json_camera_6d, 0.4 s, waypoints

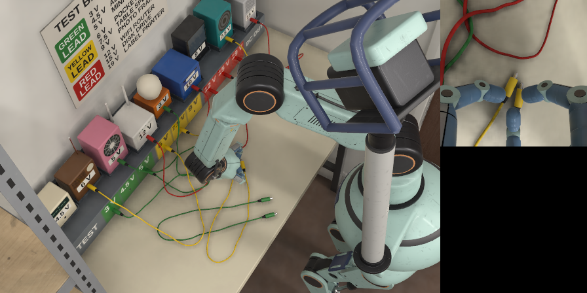R 46 50 1763, 36 1 93, 93 -9 -36, 23, tips 0 -20 133, 16 10 133, -17 9 132. Base. Camera 1541, -7 -53 -84
{"arm": {"position": [0.046, 0.050, 1.763], "rotation": [-0.078, -0.996, 0.038, 0.930, -0.086, -0.358], "gripper": 0.023, "thumb": [0.000, -0.020, 0.133], "index": [0.016, 0.010, 0.133], "middle": [-0.017, 0.009, 0.132]}, "base": [0.000, 0.000, 0.000]}

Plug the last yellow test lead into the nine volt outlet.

{"arm": {"position": [0.049, 0.061, 1.780], "rotation": [-0.078, -0.996, 0.038, 0.930, -0.087, -0.357], "gripper": 0.023, "thumb": [0.000, -0.020, 0.133], "index": [0.016, 0.009, 0.133], "middle": [-0.017, 0.009, 0.132]}, "base": [0.000, 0.000, 0.000]}
